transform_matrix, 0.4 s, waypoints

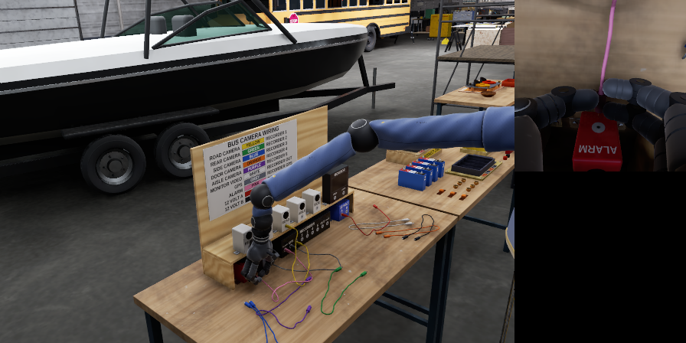R 965 -247 34, 11 -6 -99, 48 88 0, 4, tips 0 -13 158, 15 12 159, -15 14 162. Base. Camera 553 1134 1012, 26 -90 -35, -97 -26 -5
matrix: -0.870 0.479 0.115 0.965 0.476 0.878 -0.061 -0.247 -0.130 0.002 -0.992 0.034; gripper: 0.004; thumb: 0.000 -0.013 0.158; index: 0.015 0.012 0.159; middle: -0.015 0.014 0.162
base: 0.000 0.000 0.000

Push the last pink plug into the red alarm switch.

matrix: -0.871 0.476 0.123 0.968 0.472 0.880 -0.062 -0.249 -0.138 0.004 -0.990 0.035; gripper: 0.000; thumb: 0.000 -0.001 0.150; index: 0.015 0.004 0.155; middle: -0.015 -0.001 0.154
base: 0.000 0.000 0.001
